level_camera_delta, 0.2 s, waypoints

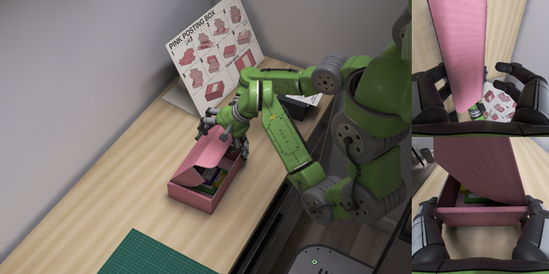R 45 1236 1075, -40 47 -79, -89 0 45, 126, tips 19 -79 143, 18 82 141, -18 82 141, -18 -80 142. L 23 1090 992, -45 87 23, -77 -50 40, 47, tips 18 31 131, 18 -32 130, -18 -31 131, -18 32 130. Base. Camera 1287, 0 74 67, 100 0 0

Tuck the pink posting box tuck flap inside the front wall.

R502502498499499500500t499515505i500470509m500449511r500547509 L440456531500500499501t500500500i500499500m500500499r500500500 B500500500
